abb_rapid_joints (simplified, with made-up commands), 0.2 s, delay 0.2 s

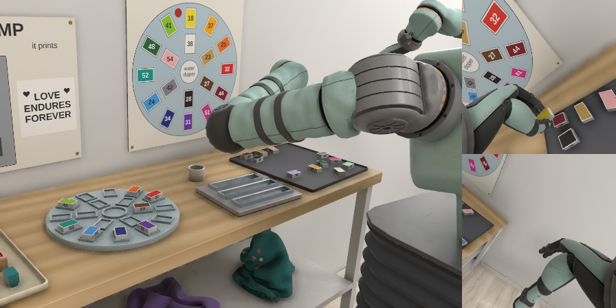R joints 84 91 -51 124 -130 91 -148, 506 -269 1009, 0 0 -100, 100 0 0, 81, tips 13 -10 103, 18 89 104, 3 90 105. L joints 72 36 -48 99 76 -132 132, 599 117 865, 5 1 -100, -89 -45 -5, 14, tips 13 -26 104, 17 -53 105, 4 -53 105. Torso joints 166. Base. Camera -345 805 1199, 79 -53 -31, -55 -84 5
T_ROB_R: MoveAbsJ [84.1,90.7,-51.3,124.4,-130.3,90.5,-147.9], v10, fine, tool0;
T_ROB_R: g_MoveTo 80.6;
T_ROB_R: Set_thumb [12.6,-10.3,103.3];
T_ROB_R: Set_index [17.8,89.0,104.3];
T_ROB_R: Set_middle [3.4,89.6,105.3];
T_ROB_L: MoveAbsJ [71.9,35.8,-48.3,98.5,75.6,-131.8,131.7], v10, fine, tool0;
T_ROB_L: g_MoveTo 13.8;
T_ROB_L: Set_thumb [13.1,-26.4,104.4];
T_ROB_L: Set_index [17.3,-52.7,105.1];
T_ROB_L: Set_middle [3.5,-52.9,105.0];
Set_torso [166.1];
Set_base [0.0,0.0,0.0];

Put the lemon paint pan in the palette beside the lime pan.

T_ROB_R: MoveAbsJ [84.2,90.7,-51.3,124.4,-130.4,90.6,-147.9], v10, fine, tool0;
T_ROB_L: MoveAbsJ [67.6,51.6,-47.4,105.1,91.7,-144.1,155.6], v400, fine, tool0;
T_ROB_L: g_MoveTo 0.2;
T_ROB_L: Set_thumb [14.1,-42.1,98.8];
T_ROB_L: Set_index [16.8,-42.1,101.4];
T_ROB_L: Set_middle [3.7,-47.1,103.0];
Set_base [0.1,0.0,0.0];
